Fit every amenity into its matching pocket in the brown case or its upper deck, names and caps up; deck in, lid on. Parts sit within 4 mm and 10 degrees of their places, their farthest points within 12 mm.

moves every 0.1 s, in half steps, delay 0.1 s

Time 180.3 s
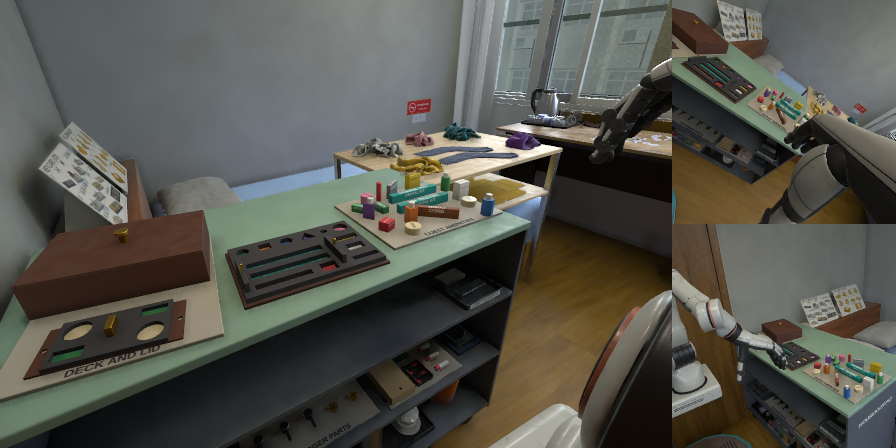C526 R613542368500600500456500590136t521485675i530648677m506649678r482650673l460647646e553457278

hold
B503497500
B509489500
R500500502 B518477500
B527466500
B533459500
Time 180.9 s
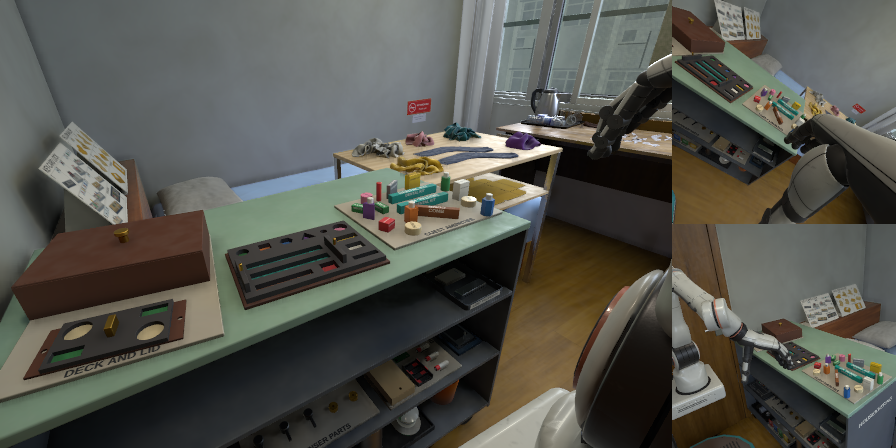C526 R617542375501600501456499590136t521484675i530648677m506649678r482650673l460647646e555457284

B537455500
B538454500
B537454500
B533459500
B527466500
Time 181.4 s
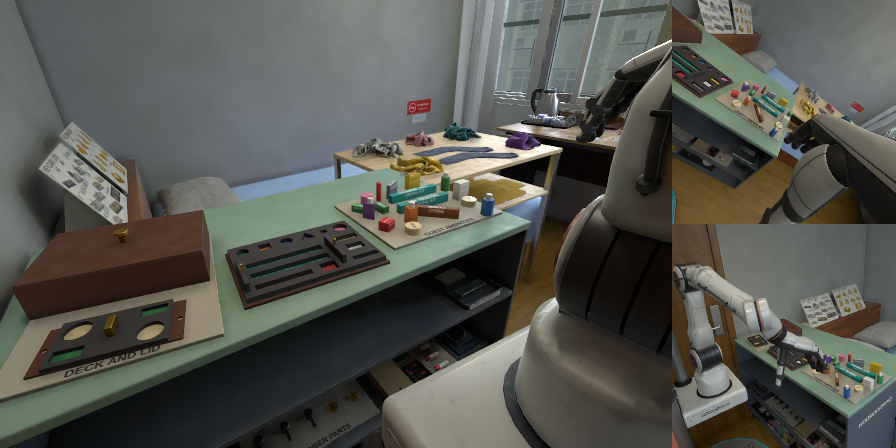C526 R630542404500600500456500590136t521484675i530648677m506649678r482650673l460647646e568457312

B520475500
B511486500
hold
hold
hold
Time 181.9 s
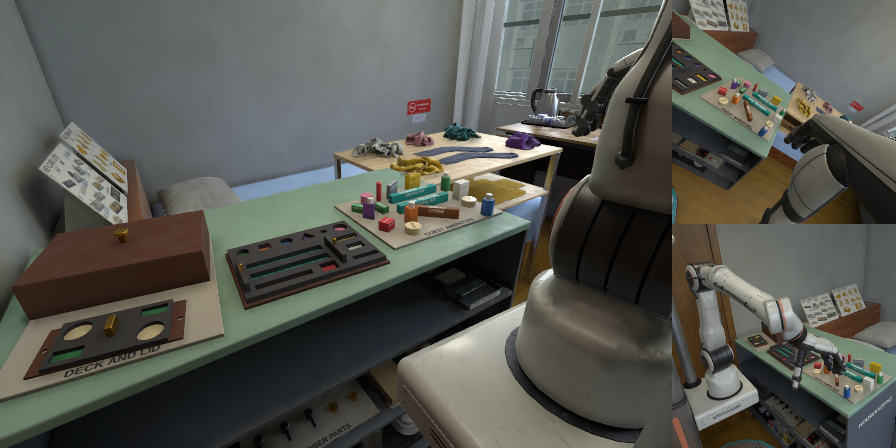C526 R635542415500600500456500590136t521484675i530648677m506649678r482650673l460647646e574457325

hold
hold
hold
hold
R498502500
R498514500e500514500
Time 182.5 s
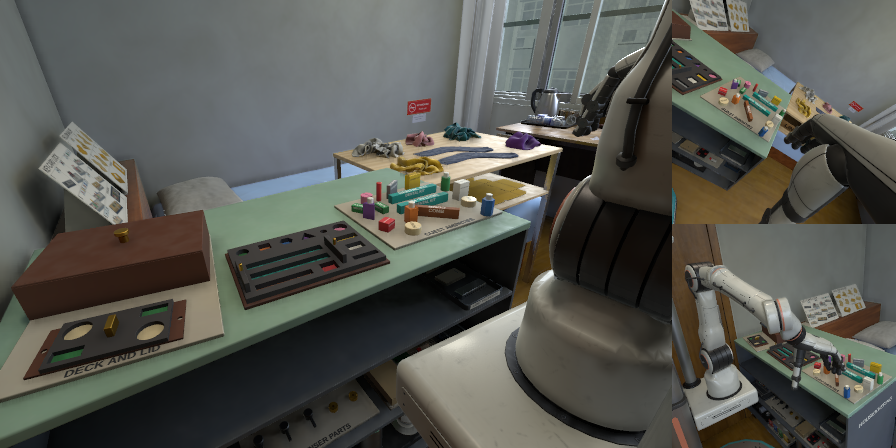C526 R635542414500600500456500590136t521484675i530648677m506649678r482650673l460647646e574457325

R498530498e500532500
R500544498e500542500
R500550500e502542502
R498548500e502540502
R498540500e500540500
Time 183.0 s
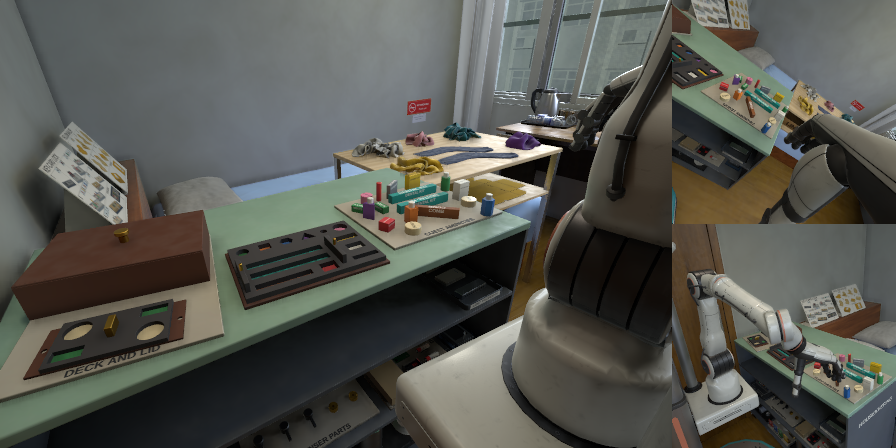C526 R635552414500600500456500590136t521484675i530648677m506649678r482650673l460647646e575465325

R498536500e498542498
R498540500e500544500
R498538498e500542500
R500530498e498540498
R500514500e498526498
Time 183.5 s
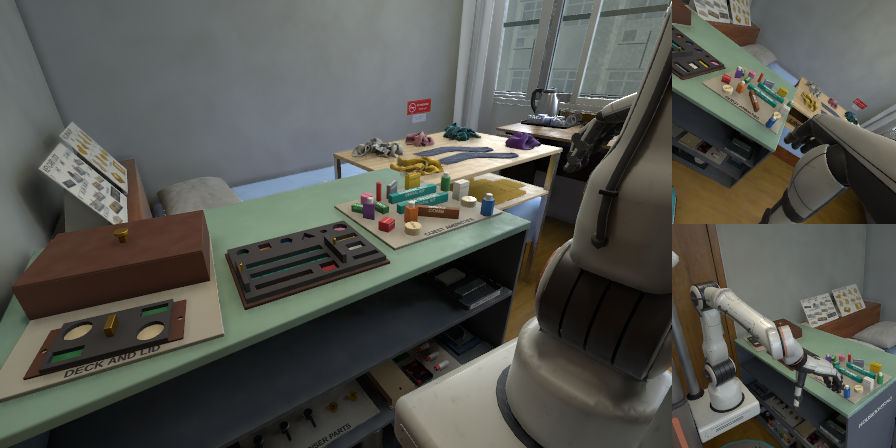C526 R635563414500600500456500590136t521484675i530648677m506649678r482650673l460647646e575476325

hold
hold
hold
hold
hold
hold
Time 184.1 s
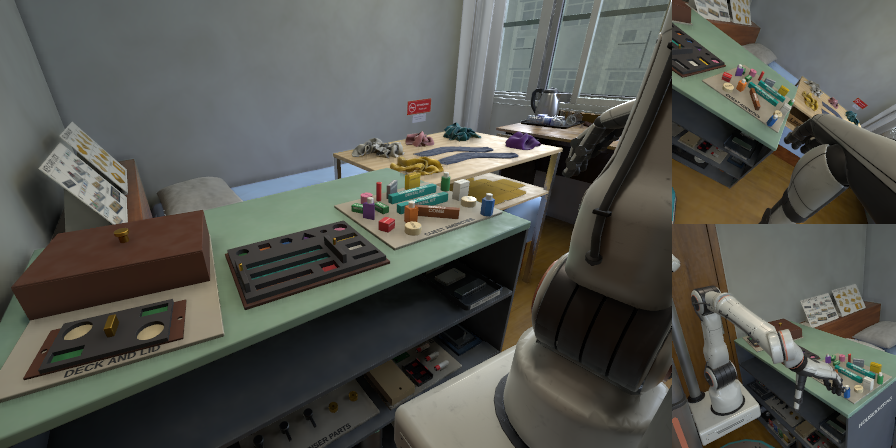C526 R635565414500600500456500590136t521484675i530648677m506649678r482650673l460647646e574479325

Ri501500500m501500500r500478502l501493503
Ri503500500m502500500r500439488l503462509
Rm503500500r503412448l509419487
Ri503501500r504432425l509417448
Rr503470441l506450435
Rl502488456
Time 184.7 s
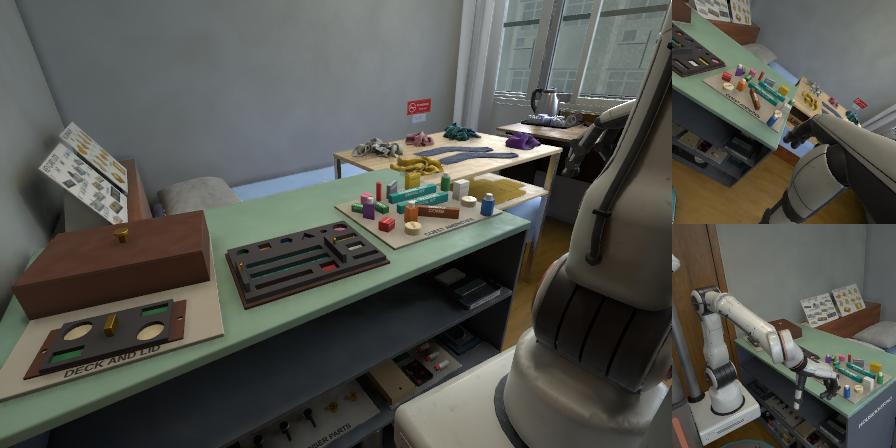C526 R635565414500600500456500590136t521484675i533649677m508649678r485560626l468566634e574479325

Rr500500495l500502482
R498498500t500501501i500498501m500498500r500501494l501501493
R486500516t500507502i500493501m500493500r500501494
R470502538500498500500t500511502i500488501m500488500
R454506557500496500500t500513501i500489500m500488500
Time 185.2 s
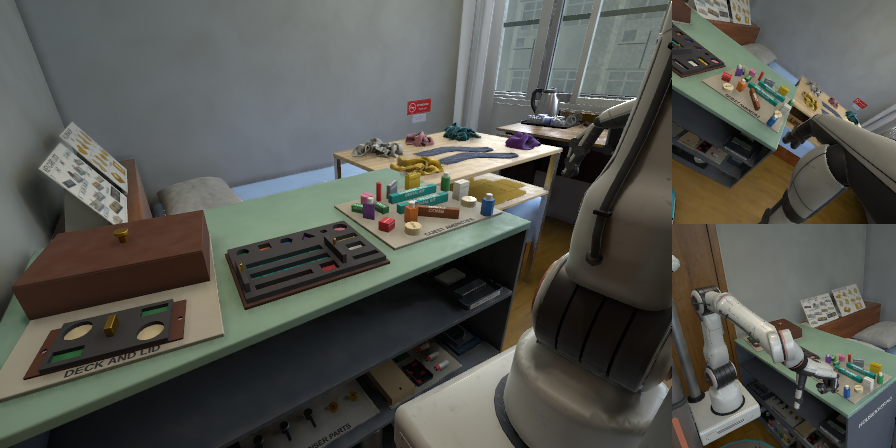C526 R634565416500600500456500590136t522486676i534645678m509647678r486557595l470555585e574479325

R446506571502496500500t500511500i500490500m500488500
R440508579502496500500t500509499i500490499m500488500
R439510583502496500500t500510500i500489500m500488500
R437510584t500511500i500489500m500488500
R437508582504496502500t500511500i500488500m500488500
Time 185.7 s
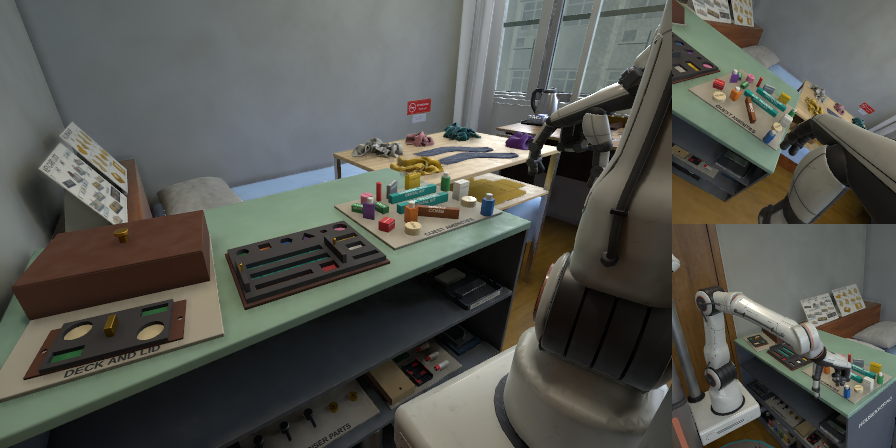C526 R620567435500600499453501588101t522504677i534626678m509627678r486557594l470555585e576480331

R437508582t500510500i500489500m500488500
R439508581504496502500t500509500i500488500m500488500
R437510582504496502500t500510500i500488500m500488500
R437510582504496500500t500510500i500488500m500488500
R437508584504496500500t500510500i500487500m500488500
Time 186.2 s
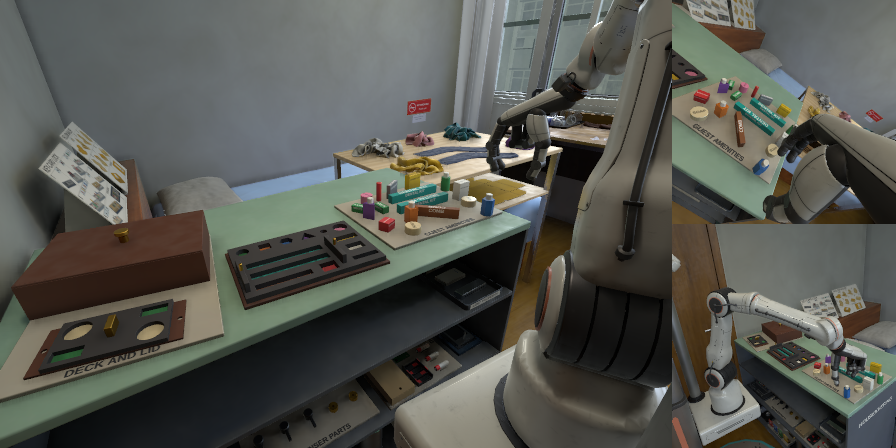C526 R603570457499600500450500587067t522520677i534608678m509608678r486557594l470555585e579483342

R439508581506496501500t500510500i500488500m500488500
R439510581t500510500i500494500m500495500
R439508581504496502500t500511500i500495500m500495500
R439508581t500501499
R441508581504496502500t500508498i499493499m500493498r500500497l500501498
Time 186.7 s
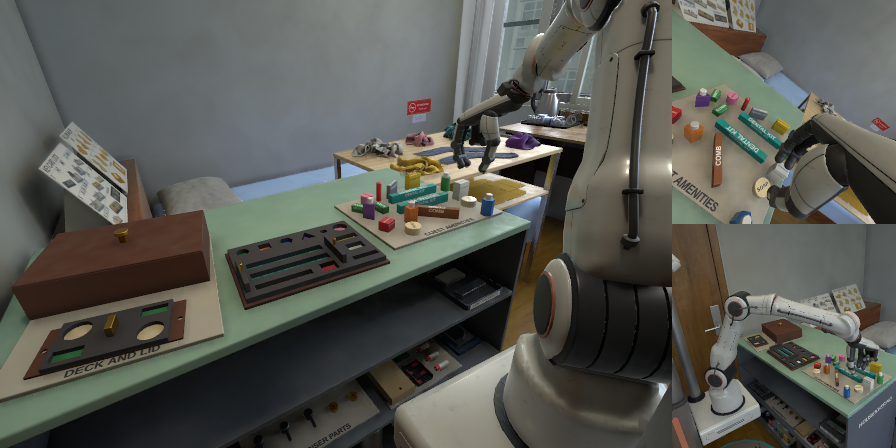C526 R586572480499600501447499585037t522535677i534593678m509594678r486557594l470555585e579488358

R439508581t499503500i500499500m500499500r500500499l500501500
R439508581504496502500t500506499i500498499m500498499l500500499
R439508581t500497501i501503500m500503501r500500501l500500501
R439510581504496500500t500501500i500502500r500500501
R442508577506496499500t500500501
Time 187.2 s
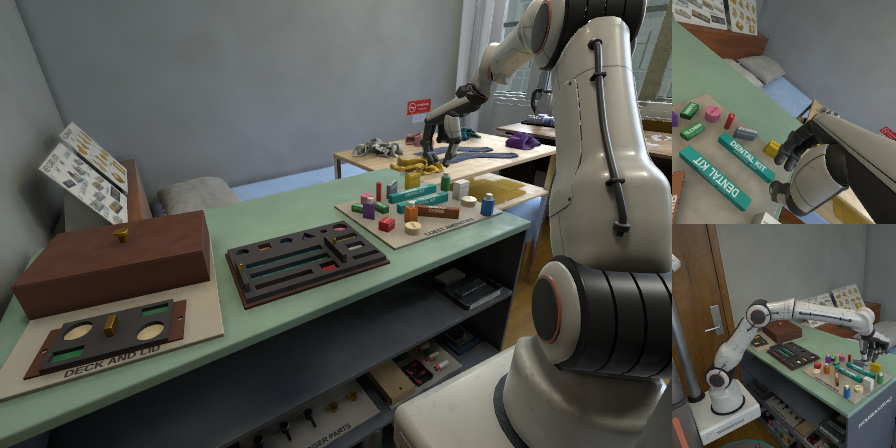C526 R570575502498600501444498583027t522541676i534589677m509590677r486557593l469556584e576500376

R450508570506496501500
R460510555
R468516542
R483512524
hold
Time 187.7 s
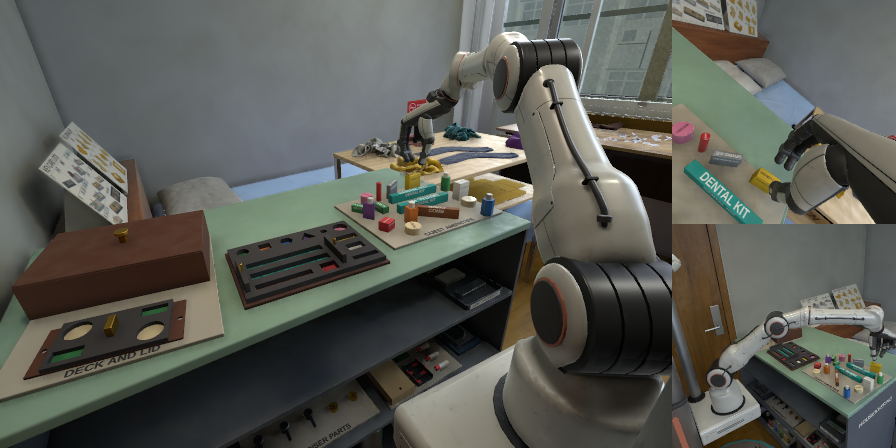C526 R557579519498600502441497581029t522541677i533591678m509592678r486557594l469556585e573515391

hold
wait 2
R500498498
hold
R500496496
hold
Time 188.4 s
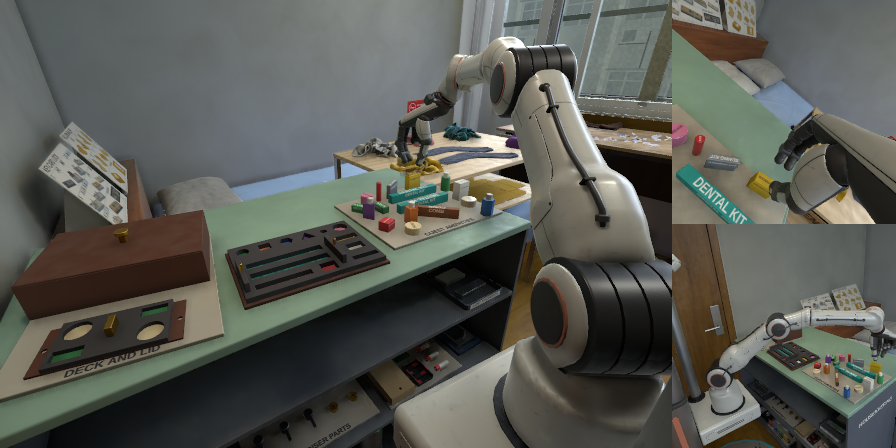C526 R556579520498600503442496581029t522541677i533591678m509592678r486557594l469556585e573516391

hold
R500498498
hold
R502504496500498500500
R503518492
R505532491500498500500
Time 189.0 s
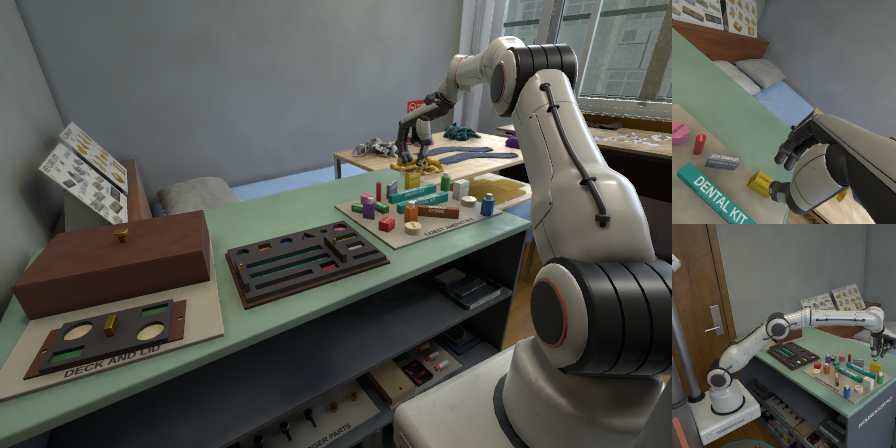C526 R556580520498600504441496581029t522541677i533591678m509592678r486557594l469556585e573516391

R501540494
R500542496t500505500i500496500m500496500
R500534496t500506500m500495500
R502524496i500495500
R500510498t500505500i500495500m500495500
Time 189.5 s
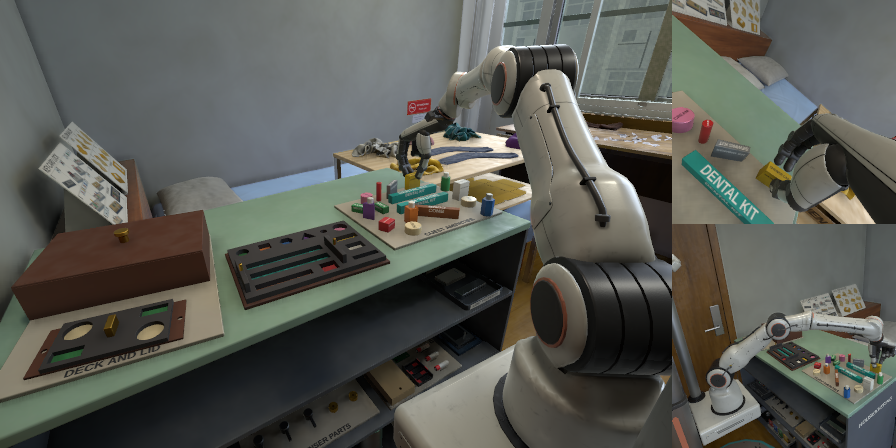C526 R557590519498600503440496580021t522546677i533588678m509588678r486557594l469556585e573516391

R500504498t500505500i500495500m500495500
Rt499500500i500499500m500495500
Rt500504498i500499499m500499499
Rt500508497i499497499m500498498r500501497l501500497
Rt501513496i499495498m500497497r500500496l501501496
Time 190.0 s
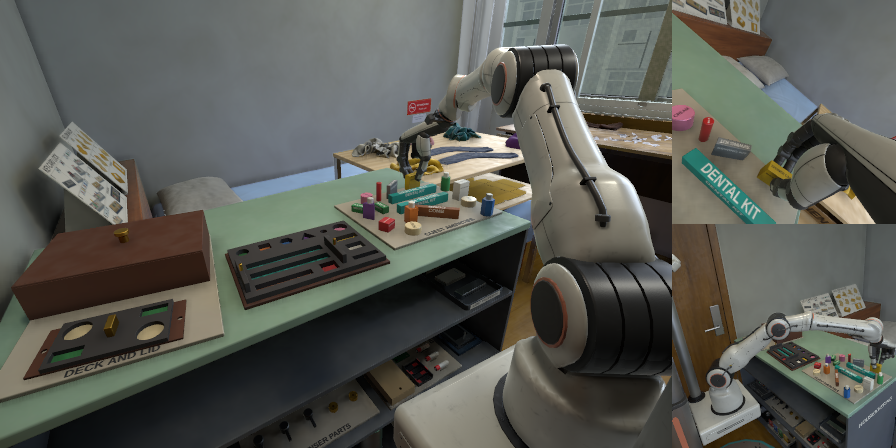C526 R557591519498600503441496580017t522547677i534585678m509585678r486557594l469556585e573516391

Rm500495498r500500496
Rr500500496l501501496
Rr500500496
Rr500501496l501501497
R500488498r500501496l500501497
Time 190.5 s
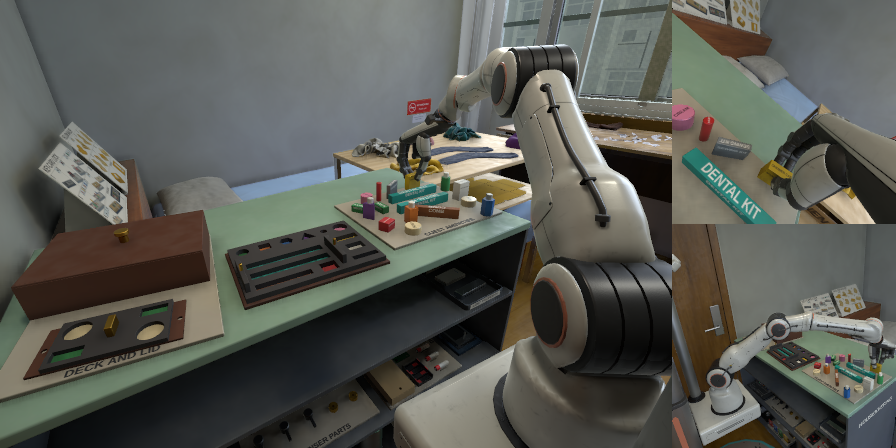C526 R557592519498600503441496580015t522548676i533585678m509585678r486557587l470557579e573516391

R498462498
R493436489r500501496l500501497
R478426466498502500500
R464434446r499501497l500501497
R448452427496504498500r499501497
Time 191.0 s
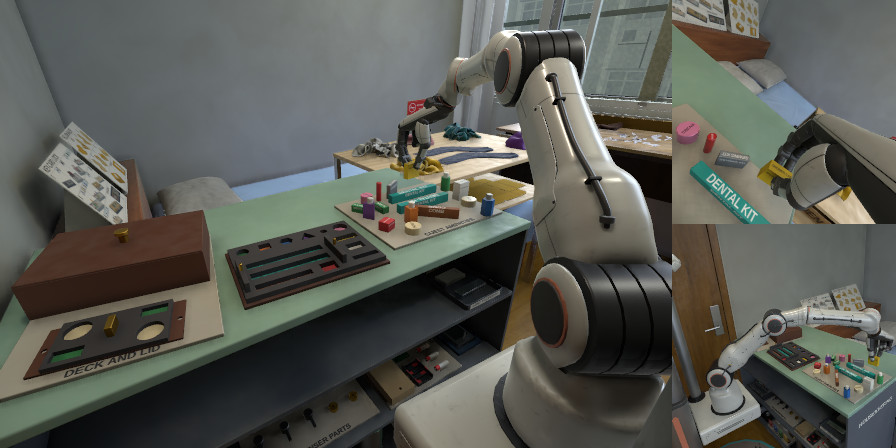C526 R554579515498600503441496581015t522548676i533585678m509585678r486559582l469559574e572511388

R442474416494506499500
R438486410494506499500r500502499l500500499
R440492410494504497500
R440496410494504497500
R440496410494506499500
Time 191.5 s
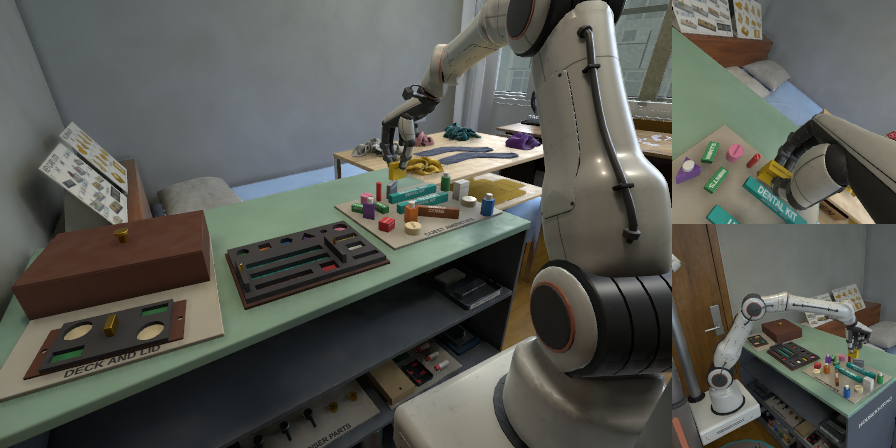C526 R538574492499600499445500584015t522548676i533585678m509585678r486560580l469559572e566493368

R440494412494506499500
R440494412494504499500
R440496412494504499500
R442496414494506499500
R440496412492506499500
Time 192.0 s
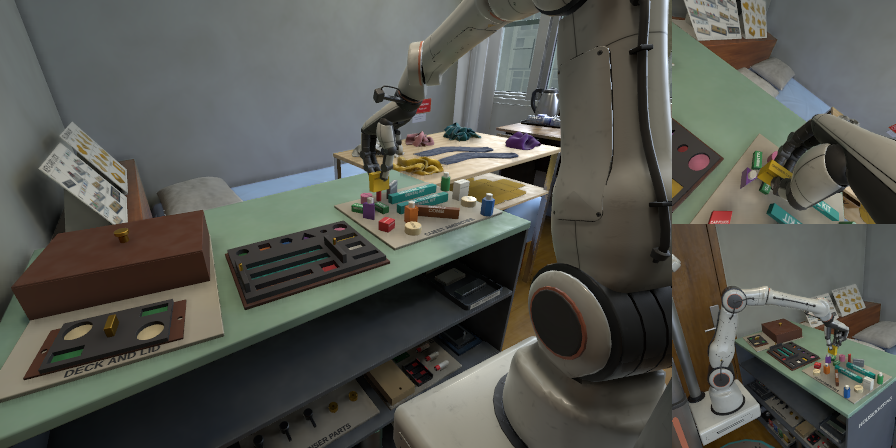C526 R522573468500600496450504587015t522548676i533585678m509585678r486561580l469559572e562484349

R440496410492504499500
R442496410494504501500
R442500414494506501500
R444512418494506499500
R449528425494504499500
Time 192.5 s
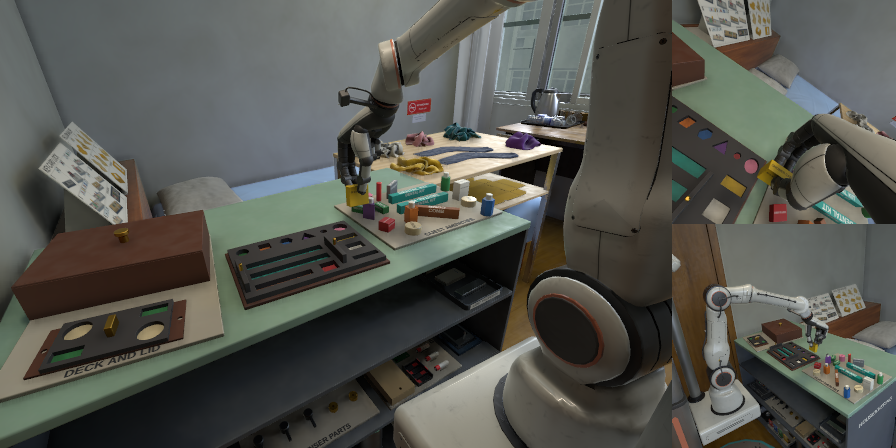C526 R506574445500600491455508589015t522548676i533585678m509585678r486561580l469559572e562480332

R464544446
R478552466496502500500
R492550485
R500538496
R502518500
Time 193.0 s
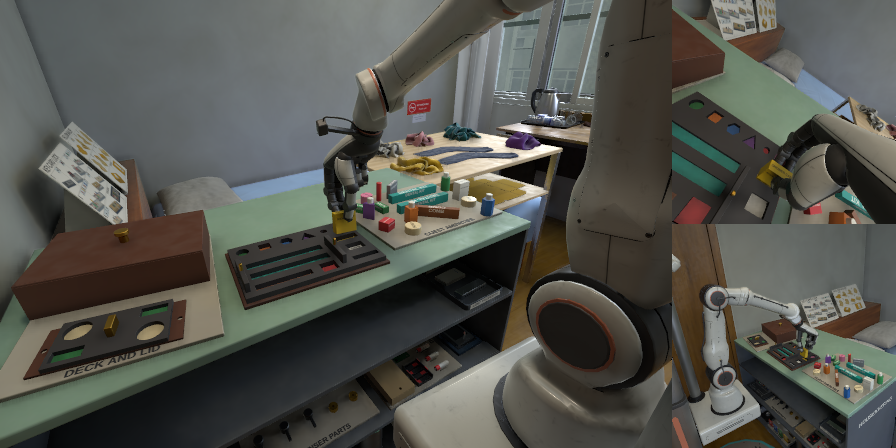C526 R498586434501599488457511590015t522548676i533585678m509585678r486561580l469559572e561480329

hold
hold
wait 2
R502500500
hold
hold
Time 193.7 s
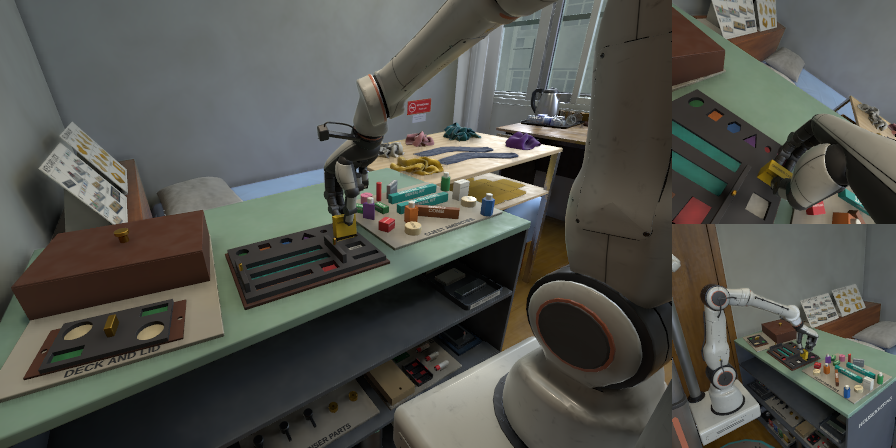C526 R498587434500599488457511590015t522548676i533585678m509585678r486561580l469559572e561480330

hold
R504502502500498502500
R504506504
R504508504
R502506502502498500500
R502502504
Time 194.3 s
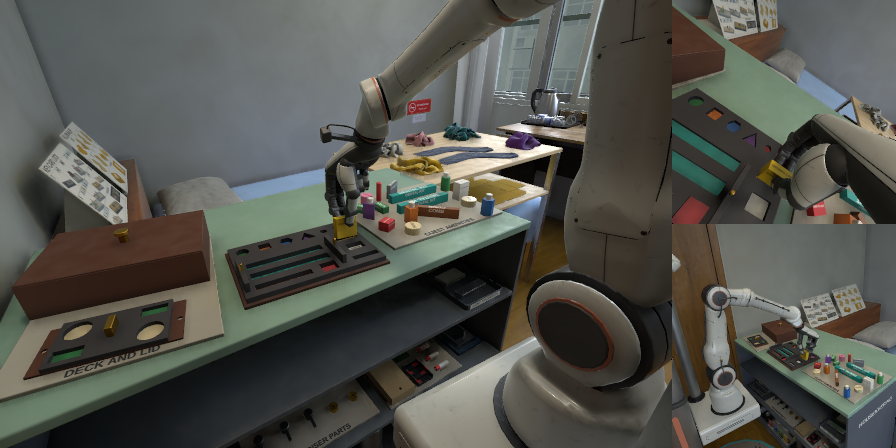C526 R499589435499599488456511589015t522548676i533585678m509585678r486561580l469559572e561480331

R502500504
R504502500506502501500
R503504492514500502500
R503504488516500502500
R503504488516500500500
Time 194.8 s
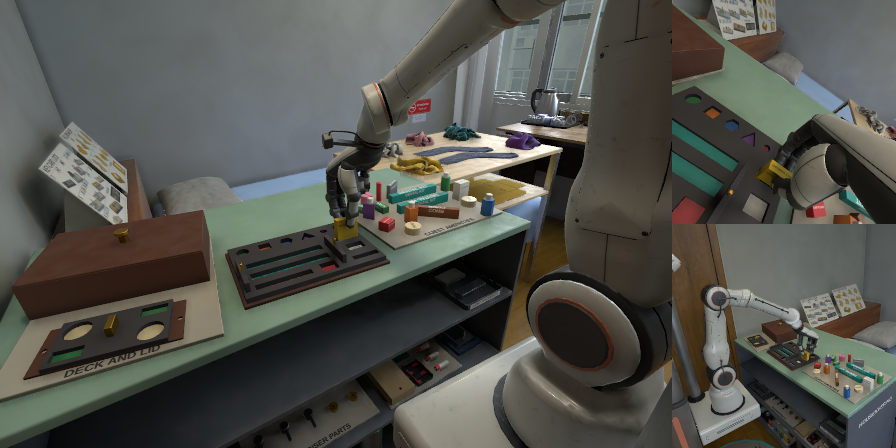C526 R499590435499600493456506590015t522549676i533585678m509585678r486561580l469559572e562480329

R501508490514500500500
R499508490510500501500
R501506494506500501500
R502500498
hold
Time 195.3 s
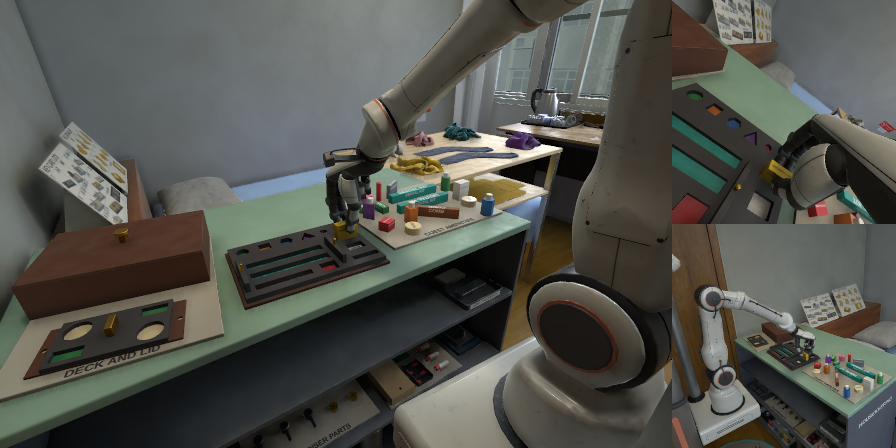C526 R499592433498600504456495590015t522549676i533585678m509585678r486561580l469559572e564479325

hold
R502500500t501508498i500496499m500496498
Rt500503500i500499500m500499500
Rt500499500i500501500m500501500
Rt500499500i500501500m500502500
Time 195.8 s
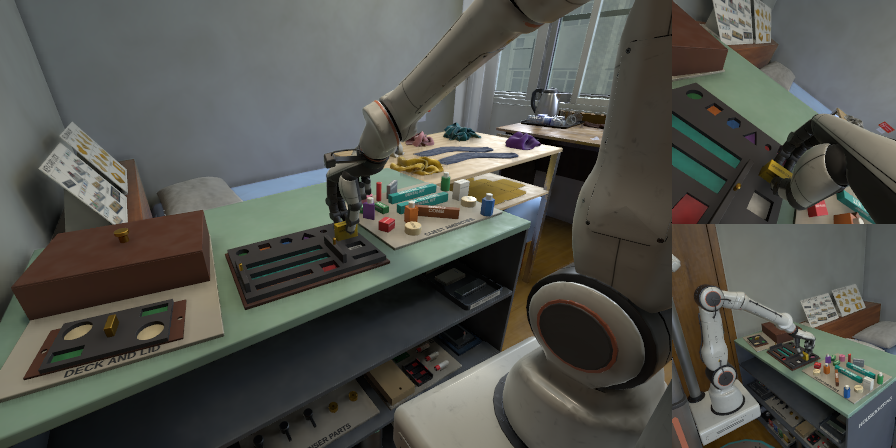C526 R499592433498600504456495590016t522548677i534585678m509585678r486561580l469559572e564479325

Rt500498500i500502500m500502500
Rt500498500i500503500m500502500
Rt500497500i500503500m500503500
Rm500503500r500499502l501498503
Rt500498500i500502500r500495505l501497504
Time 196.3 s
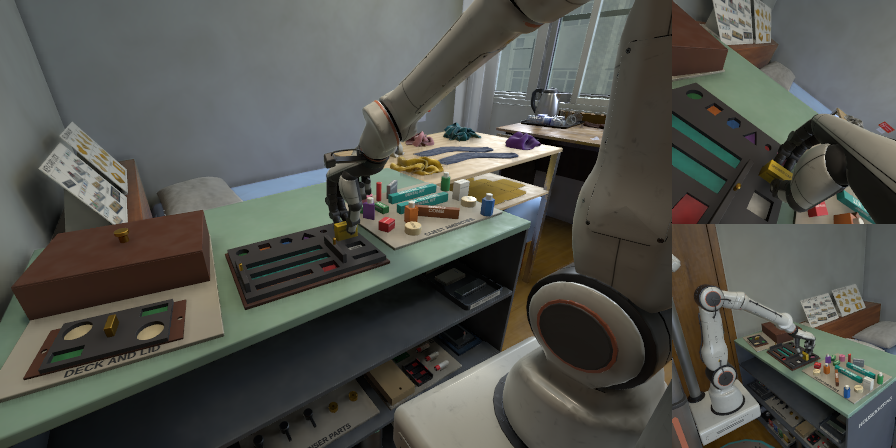C526 R499592433498600504456495590023t521544677i534589678m509589678r486561580l469559572e564479325

R502492500t500498500r500497509l501497508
R504470504r500499506l501499505
R513450513r500500504
R538452534r500500503l501500502
R560466552t500497500i500503500m500504500r500500503l500500502
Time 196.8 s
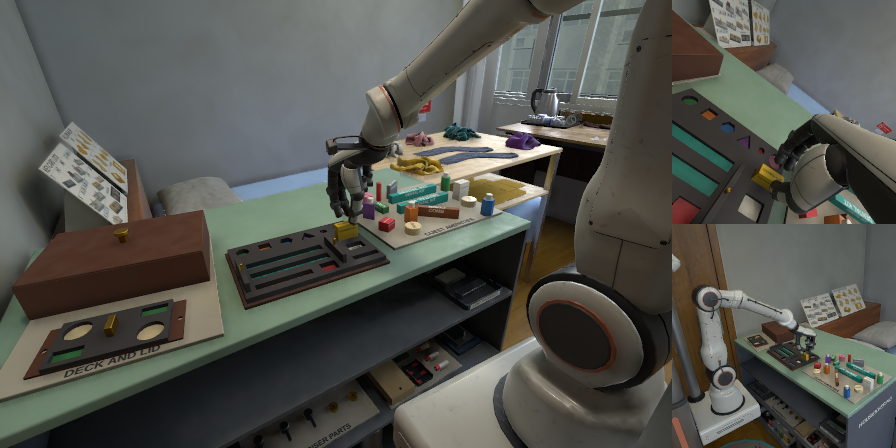C526 R501585436498600505456495590027t521542677i534591678m509591678r486557588l470556580e565479323

R572482564r500500503l500500502
R574492568500498500500t500497500i500503500m500503500r500500503l500500503
R576498570r500500503
R576496570
R574496568l501500501
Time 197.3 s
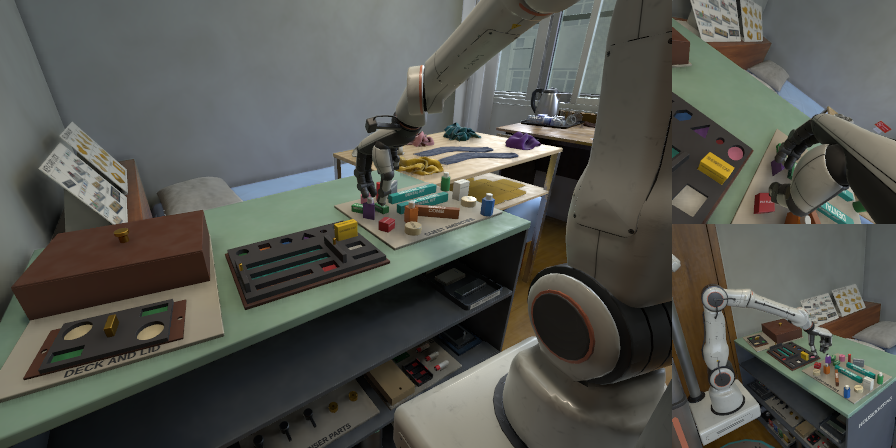C526 R521581453498600504455495589033t521539677i534594678m509594678r486557593l469556584e564479330

R574498568
R576498568
R576498568
R574496566500500500500
R574496568
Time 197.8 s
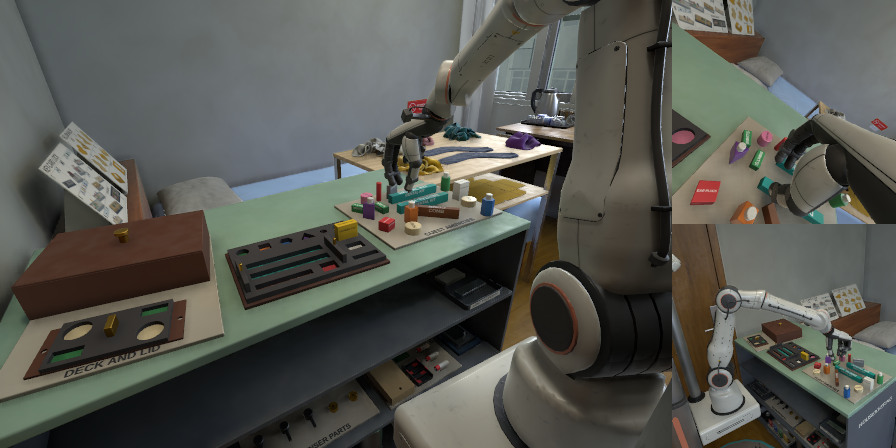C526 R541581472498600504455496589033t521539677i534594678m509594678r486557594l470556584e565482345

R576496568
R576498568
R574496568
R574496568
R574496568
